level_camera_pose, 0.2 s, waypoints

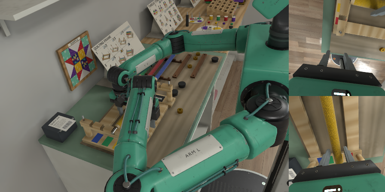R -160 732 818, 1 100 0, 90 -1 -44, 44. L -50 666 642, 0 100 0, 46 0 89, 46. Base. Camera 1677, -6 61 79, 99 10 0
R460683454501600500590499456044 L488666410500600500546500589046 B500500500

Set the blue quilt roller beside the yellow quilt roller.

R461677456501600500590499456037
